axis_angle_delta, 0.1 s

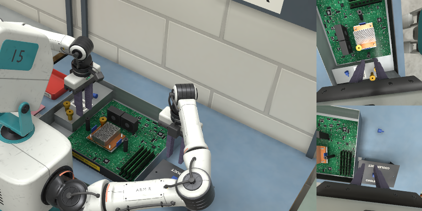R 428 -306 100, 0 0 -100, 3 -100 0, 34. L 418 72 89, 0 0 -100, -100 2 0, 34. Base. Camera -529 -819 1265, 64 40 -66, 58 -81 7

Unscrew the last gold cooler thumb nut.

right position: 0.0 0.0 0.0
left position: 1.4 -2.1 0.0; rotation: 0.00 0.00 -1.00 25.5
base: 0.0 0.0 0.0
